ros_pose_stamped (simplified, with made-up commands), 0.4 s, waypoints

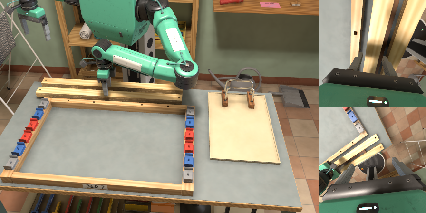R 486 -121 321, 0 0 -100, 0 -100 0, 110. L 407 155 72, 0 0 -100, -92 -38 0, 57. Base. Camera 1377 935 1012, -67 -35 -65, -46 89 0
right_pose: {position: {x: 0.4864, y: -0.1208, z: 0.3210}, orientation: {x: 1.000, y: -0.001, z: -0.001, w: 0.000}}
right_gripper: {position: 0.1100}
left_pose: {position: {x: 0.4074, y: 0.1546, z: 0.0718}, orientation: {x: -0.831, y: 0.556, z: -0.002, w: 0.001}}
left_gripper: {position: 0.0566}
base: {forward: 0.0000, left: 0.0000, turn_left: 0.000}

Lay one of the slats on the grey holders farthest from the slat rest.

right_pose: {position: {x: 0.4865, y: -0.1207, z: 0.3210}, orientation: {x: 1.000, y: -0.001, z: -0.002, w: 0.001}}
left_pose: {position: {x: 0.4075, y: 0.1562, z: 0.0492}, orientation: {x: -0.831, y: 0.556, z: -0.002, w: 0.001}}
